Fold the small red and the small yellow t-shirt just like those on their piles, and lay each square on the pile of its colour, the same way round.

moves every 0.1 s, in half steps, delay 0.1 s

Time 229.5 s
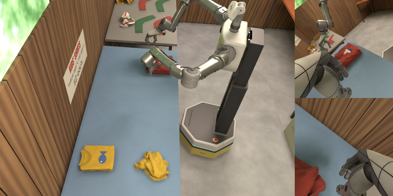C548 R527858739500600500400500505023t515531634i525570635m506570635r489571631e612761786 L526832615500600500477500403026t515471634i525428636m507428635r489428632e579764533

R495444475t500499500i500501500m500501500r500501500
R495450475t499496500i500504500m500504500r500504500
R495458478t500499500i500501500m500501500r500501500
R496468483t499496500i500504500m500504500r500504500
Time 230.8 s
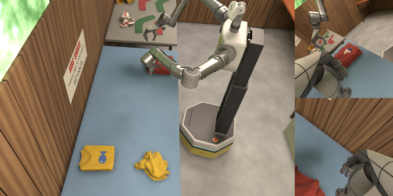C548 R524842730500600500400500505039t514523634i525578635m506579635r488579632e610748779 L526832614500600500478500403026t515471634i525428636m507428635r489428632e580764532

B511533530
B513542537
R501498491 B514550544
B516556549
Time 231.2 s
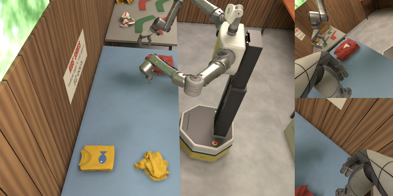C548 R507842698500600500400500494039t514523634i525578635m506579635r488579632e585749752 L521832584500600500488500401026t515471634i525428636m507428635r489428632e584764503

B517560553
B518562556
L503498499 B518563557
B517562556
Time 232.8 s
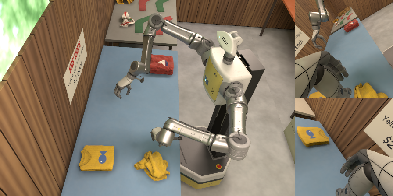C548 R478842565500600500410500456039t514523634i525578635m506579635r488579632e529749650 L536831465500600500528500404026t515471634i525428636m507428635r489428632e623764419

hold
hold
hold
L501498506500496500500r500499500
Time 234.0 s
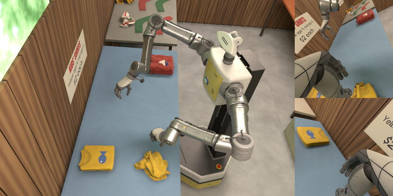C548 R478842564500600500410500456039t514523634i525578635m506579635r488579632e529748650 L536836468501600500556500417031t515473634i525425636m507425635r489425632e628763418

L506528516499470502500r500499500
L506532516499470502500t500502500r500499500
L505534518500470500500t500502500i500499500m500499500r500498500
L505536518500470500500m500499500
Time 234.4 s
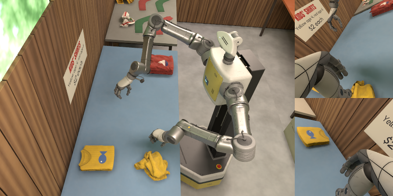C548 R478842564500600500410500456039t514523634i525578635m506579635r488579632e529748650 L537843471500600500574499433035t514475634i525424636m507423635r488423632e630765417

L506540516499470502500i500499500
L508540517499470502500e492534497
L507542519500470500500
L505544518501470503500
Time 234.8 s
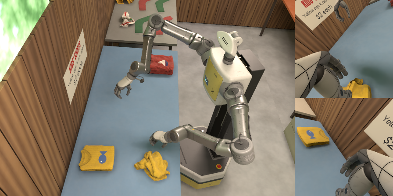C548 R478842564500600500410500456039t514523634i525578635m506579635r488579632e529748650 L538852474501600499587499451037t514476634i525423636m507423635r488422632e629773416

L505548518501470503500
L508554517499470502500
L506556516499472502500
L506552513501478503500
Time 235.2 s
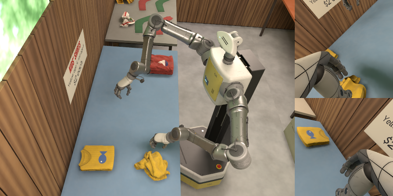C548 R478842564500600500410500456039t514523634i525578635m506579635r488579632e529748650 L539862477501600500595499470037t514476634i525423636m507423635r488422632e628783416

L507546512500482500500
L505534510500486500500
L505522508499492502500
L504510505499496502500
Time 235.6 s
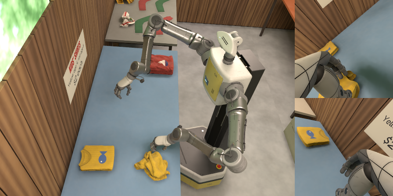C548 R478842564500600500410500456039t514523634i525578635m506579635r488579632e529748650 L540872479500600500599500484037t514476634i525423636m507423635r488422632e627795417

hold
hold
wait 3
L501498498
hold
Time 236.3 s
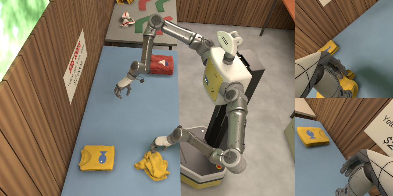C548 R478842564500600500410500456039t514523634i525578635m506579635r488579632e529749650 L540874480500600500599500486037t514476634i525423636m507423635r488422632e627797417

hold
hold
L502502501
L502506501
L501508503
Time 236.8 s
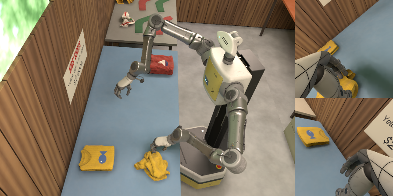C548 R478842564500600500410500456039t514523634i525578635m506579635r488579632e529749650 L540875479500600500599500486037t514476634i525423636m507423635r488422632e627797417

L501508503
L503510502
L503510502
L502508501
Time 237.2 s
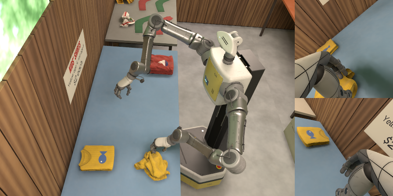C548 R478842564500600500410500456039t514523634i525578635m506579635r488579632e529749650 L540877479500600500599500486037t514476634i525423636m507423635r488422632e627799418

L502508501
L501510503
L501510503
L502508501
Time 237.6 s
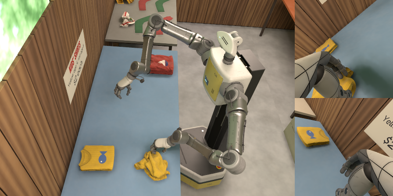C548 R478842564500600500410500456039t514523634i525578635m506579635r488579632e529749650 L540879479500600500599500486037t514476634i525423636m507423635r488422632e627801418

L502508501e492500502
L503510502e492502502
L503510502e493506503
L501508503e495512504
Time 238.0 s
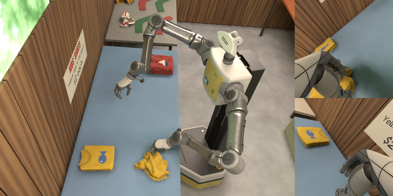C548 R478842564500600500410500456039t514523634i525578635m506579635r488579632e529749650 L540882479500600500599500486037t514476634i525423636m507423635r488422632e627801418

L501508503
L502510501
L503510499
L502508501
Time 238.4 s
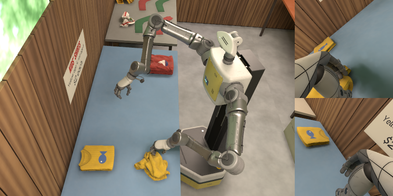C548 R478842564500600500410500456039t514523634i525578635m506579635r488579632e529749650 L540884479500600500599500486037t514476634i525423636m507423635r488422632e627804419

L501508503
L501510503
L502510501
L502508501
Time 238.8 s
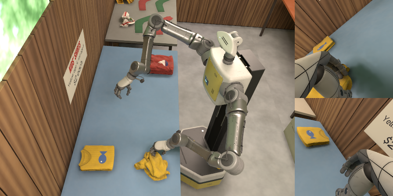C548 R478842564500600500410500456039t514523634i525578635m506579635r488579632e529749650 L540887479500600500599500486037t514476634i525423636m507423635r488422632e627806419

L502508501
L502510501
L502510501
L502506501
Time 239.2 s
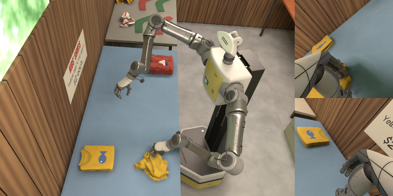C548 R478842564500600500410500456039t514523634i525578635m506579635r488579632e529749650 L540889479500600500599500486037t514476634i525423636m507423635r488422632e627807420

hold
hold
hold
L501502503i500501500r500503500
L498506503t501491499i500506499m500502500r500507500
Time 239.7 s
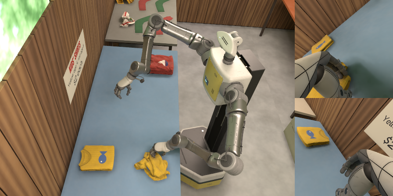C548 R478842564500600500410500456039t514523634i525578635m506579635r488579632e529749650 L540890479500600500599500486037t514476634i525423636m507423635r488422632e627808420

L496506502t500499500i500502500m500501500r500502500
L496502502t500497500i500504500m500504500r500503500
Lt500498500i500504500m500504500r500505500
L499498502t500497500i500505500m500504500
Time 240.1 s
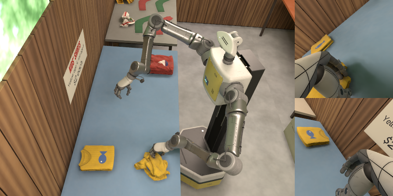C548 R478842564500600500410500456039t514523634i525578635m506579635r488579632e529749650 L539891480500600500599500486028t515472634i525428635m507426635r489427632e626809420

Lt500497500i500505500m500505500r500506500
Lt500497500i500505500m500504500r500506500
Li500505500m500504500r500506499
Lt500497500i500505500m500504500r500506499
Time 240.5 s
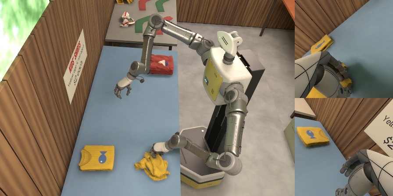C548 R478842564500600500410500456039t514523634i525578635m506579635r488579632e529749650 L539891480500600500599500486019t515468634i525434635m507432635r489435632e626809420

Lt500497500i500505500m500504500r500506500
Lt500497501i500506500m500504501r500505500
Lt501497501i500506500m500504501r500505500
Lt501496500i500506500m500505500r500506500
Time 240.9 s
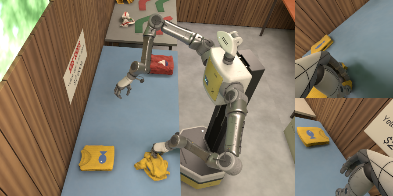C548 R478842564500600500410500456039t514523634i525578635m506579635r488579632e529749650 L539891480500600500599500486012t516466634i525439636m507436635r489440632e626809420

Lt501494500i500506500m500506500r500506500
Lt501494500i500506499m500506500r500506499
Lt501494500i500506499m500505500r500505499
Lt501493500m500506500
